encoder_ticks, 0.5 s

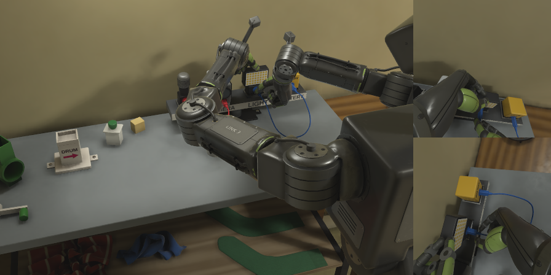R joints 73 -2 -70 56 41 -82 168, 661 51 108, 59 52 -62, -2 -76 -65, 8, tips 15 30 124, 16 63 125, 6 43 75, -10 40 66, -21 39 60. L joints 78 26 -74 66 63 -44 82, 711 66 181, 18 -71 -68, -93 -35 12, 0, tips 15 -36 124, 16 -55 125, 6 -43 75, -10 -40 66, -21 -39 60. Torso joints 392. Base. Camera -517 569 926, 76 -22 -61, -28 -96 0
2882,2027,1252,2687,2514,1112,3955,8,15,30,124,16,63,125,6,43,75,-10,40,66,-21,39,60,2935,2342,1208,2799,2767,1545,2982,0,15,-36,124,16,-55,125,6,-43,75,-10,-40,66,-21,-39,60,392,0,0,2048

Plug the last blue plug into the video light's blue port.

2890,2018,1239,2662,2528,1128,3951,9,15,30,124,16,65,125,6,43,75,-10,40,66,-21,39,60,2922,2334,1204,2777,2771,1557,2967,3,15,-35,125,14,-64,127,6,-43,75,-10,-40,66,-21,-39,60,392,0,0,2048
